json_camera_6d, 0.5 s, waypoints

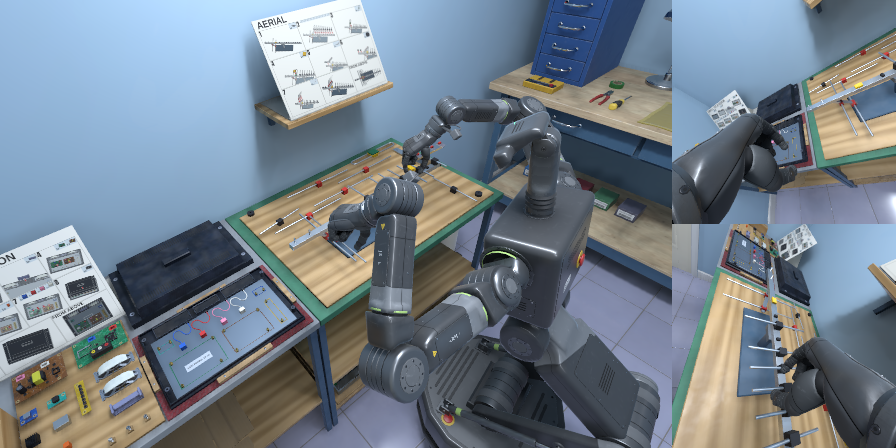R 262 -179 1298, 5 75 66, -99 15 -9, 16, tips 15 25 124, 15 69 126, 6 43 74, -10 40 66, -21 39 60. L 31 39 889, -2 71 71, 82 41 -39, 15, tips 15 -26 124, 16 -68 125, 6 -44 74, -10 -40 66, -22 -40 60. Base. Camera 1739, -6 -75 -66
{"right": {"position": [0.262, -0.179, 1.298], "rotation": [0.161, 0.647, -0.745, -0.986, 0.146, -0.085], "gripper": 0.016, "thumb": [0.015, 0.025, 0.124], "index": [0.015, 0.069, 0.126], "middle": [0.006, 0.043, 0.074], "ring": [-0.010, 0.040, 0.066], "little": [-0.021, 0.039, 0.060]}, "left": {"position": [0.031, 0.039, 0.889], "rotation": [0.565, -0.574, 0.593, 0.825, 0.412, -0.387], "gripper": 0.015, "thumb": [0.015, -0.026, 0.124], "index": [0.016, -0.068, 0.125], "middle": [0.006, -0.044, 0.074], "ring": [-0.010, -0.040, 0.066], "little": [-0.022, -0.040, 0.060]}, "base": [0.000, 0.000, 0.000]}

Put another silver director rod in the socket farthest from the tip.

{"right": {"position": [0.435, -0.212, 1.372], "rotation": [0.585, 0.506, -0.634, -0.808, 0.427, -0.405], "gripper": 0.016, "thumb": [0.015, 0.026, 0.124], "index": [0.015, 0.069, 0.126], "middle": [0.006, 0.044, 0.074], "ring": [-0.010, 0.040, 0.066], "little": [-0.021, 0.039, 0.060]}, "left": {"position": [0.032, 0.039, 0.890], "rotation": [0.565, -0.573, 0.594, 0.825, 0.411, -0.388], "gripper": 0.015, "thumb": [0.015, -0.026, 0.124], "index": [0.015, -0.068, 0.125], "middle": [0.006, -0.043, 0.074], "ring": [-0.010, -0.040, 0.065], "little": [-0.021, -0.040, 0.060]}, "base": [0.000, 0.000, 0.000]}
